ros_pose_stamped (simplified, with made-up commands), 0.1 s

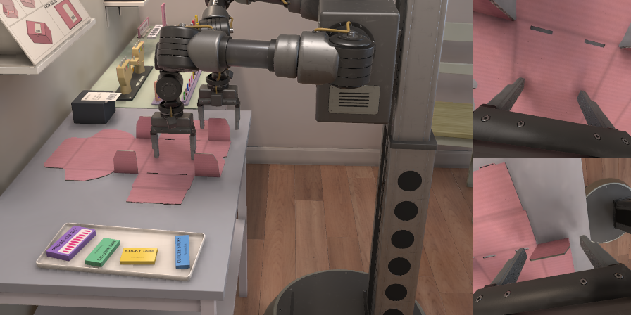R 418 -140 53, -1 0 -100, -100 0 1, 95. L 526 9 22, -1 0 -100, 100 -1 -1, 95. Base. Camera 148 1578 798, 11 -89 -44, -99 -12 -2
right_pose: {position: {x: 0.4178, y: -0.1402, z: 0.0534}, orientation: {x: 0.707, y: -0.707, z: 0.000, w: 0.004}}
right_gripper: {position: 0.0954}
left_pose: {position: {x: 0.5263, y: 0.0091, z: 0.0225}, orientation: {x: -0.709, y: -0.705, z: 0.003, w: 0.003}}
left_gripper: {position: 0.0954}
base: {forward: 0.0000, left: 0.0000, turn_left: 0.000}

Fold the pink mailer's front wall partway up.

right_pose: {position: {x: 0.4167, y: -0.1384, z: 0.0383}, orientation: {x: 0.707, y: -0.707, z: 0.000, w: 0.003}}
left_pose: {position: {x: 0.5264, y: 0.0091, z: 0.0113}, orientation: {x: -0.709, y: -0.705, z: 0.003, w: 0.001}}
